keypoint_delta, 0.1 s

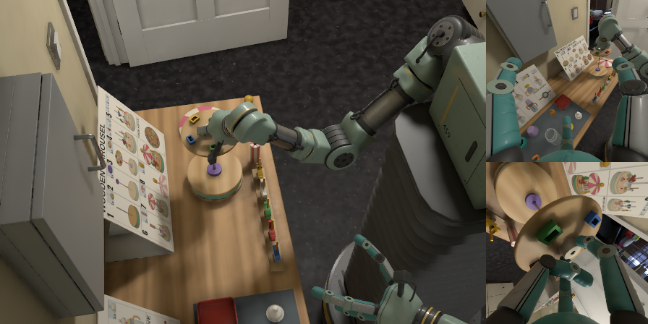R -102 1156 894, -38 78 50, -49 -63 60, 35, tips 0 28 102, 23 10 151, -21 7 150. L 162 955 390, -78 25 58, 49 -34 80, 142, tips 0 82 147, 71 -41 147, -71 -41 147. Base. Camera 1406, -2 82 57, 100 2 0

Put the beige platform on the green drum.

R501512500492491509506510492t500500500i488498497m511499497 L500500500 B500500500
